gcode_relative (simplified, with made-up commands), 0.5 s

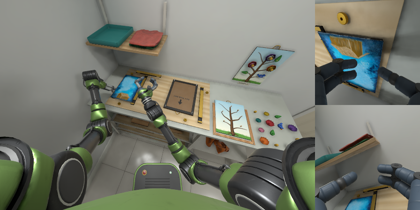R 632 66 1085, 97 -9 22, -1 -95 -32, 36, tips 0 -27 130, 12 26 131, -12 26 131. L 711 386 880, 25 -42 -87, 37 87 -32, 36, tips 0 27 129, 12 -26 130, -12 -26 130. Base. Head 0 55. Camera 106 2 1538, 57 0 -82, 0 -100 0

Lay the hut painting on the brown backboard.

T1 G91 G1 X13.0 Y14.0 Z-17.7 A2.6 B9.1 C3.2 S35.7
T2 G91 G1 X0.0 Y0.0 Z0.0 A0.0 B0.0 C0.0 S36.4
